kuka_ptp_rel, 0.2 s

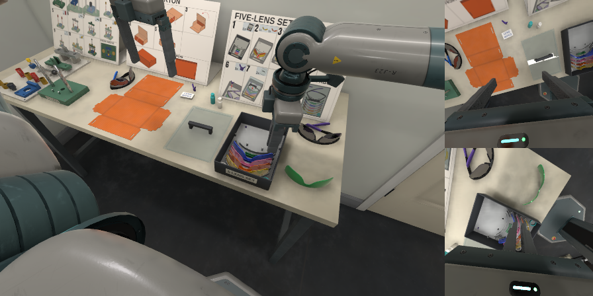R joints 100 2 -94 100 -82 85 -19, 489 119 104, 1 0 -100, -90 -44 -1, 11. L joints 137 73 -122 107 106 -99 32, 487 497 220, 0 0 -100, 0 -100 0, 128. Torso joints 584. Base. Camera 120 44 524, 54 33 -77, 52 -85 0

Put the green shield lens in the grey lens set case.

R: PTP_REL {A1 0.30, A2 5.59, A3 -0.70, A4 4.76, A5 -0.13, A6 -0.41, A7 -1.50}
R: GRIP(13.5)
L: PTP_REL {A1 0.05, A2 0.07, A3 0.02, A4 -0.06, A5 0.01, A6 -0.07, A7 -0.10}
